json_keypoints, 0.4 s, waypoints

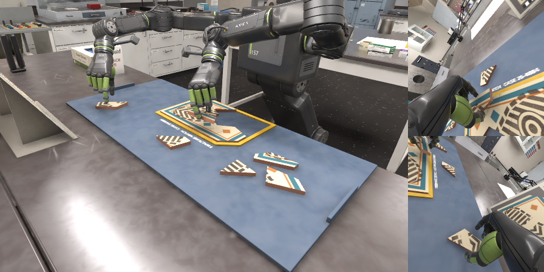R 638 -213 52, 1 1 -100, 61 79 2, 36, tips 15 12 124, 15 82 125, 7 44 74, -10 40 66, -21 39 60. L 493 116 72, 1 25 -97, -93 -36 -10, 21, tips 14 -21 124, 16 -69 125, 6 -45 63, -10 -43 56, -22 -42 51. Base. Camera 951 663 399, -56 -66 -49, -77 63 2
{"right": {"points": [636.0, -214.7, 172.0, 620.5, -235.4, 51.5, 654.7, -190.9, 52.5], "thumb": [14.9, 11.6, 124.5], "index": [15.1, 81.5, 125.2], "middle": [6.6, 44.0, 74.0], "ring": [-9.9, 40.1, 66.4], "little": [-20.8, 39.0, 59.6]}, "left": {"points": [492.8, 85.9, 188.3, 474.2, 108.6, 70.1, 512.6, 123.5, 74.2], "thumb": [14.5, -21.0, 124.3], "index": [15.8, -69.3, 125.3], "middle": [6.2, -45.4, 62.8], "ring": [-10.1, -42.6, 56.4], "little": [-22.0, -42.0, 51.4]}, "base": [0.0, 0.0, 0.000]}

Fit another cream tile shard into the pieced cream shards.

{"right": {"points": [636.0, -214.0, 172.3, 620.8, -234.3, 51.8, 655.0, -191.1, 52.8], "thumb": [15.1, 11.8, 123.7], "index": [15.3, 81.7, 125.2], "middle": [6.6, 43.9, 73.2], "ring": [-9.9, 40.1, 66.6], "little": [-20.5, 38.4, 59.5]}, "left": {"points": [453.2, 135.6, 187.7, 427.2, 148.2, 70.5, 438.1, 171.9, 73.6], "thumb": [15.5, -32.8, 122.3], "index": [17.0, -57.8, 122.7], "middle": [6.3, -45.4, 62.7], "ring": [-10.2, -42.1, 56.9], "little": [-21.1, -41.1, 51.6]}, "base": [-0.2, -0.2, 0.000]}
